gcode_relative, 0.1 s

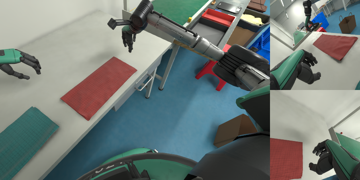R 605 -182 909, -4 0 -100, 100 4 -4, 34, tips 15 22 124, 21 71 125, 4 71 125, -13 72 122, -28 74 109. L 565 251 905, 4 -17 -98, -25 95 -17, 30, tips 15 -24 124, 21 -70 125, 4 -69 125, -12 -70 121, -27 -72 109. Base. Head -20 52. Camera 114 -25 1307, 50 -21 -84, -34 -94 4

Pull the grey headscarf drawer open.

T1 G91 G1 X-9.2 Y-8.7 Z-1.2 A-0.1 B-1.8 C1.6 S34.1
T2 G91 G1 X0.0 Y0.0 Z0.0 A0.0 B0.0 C0.0 S30.0
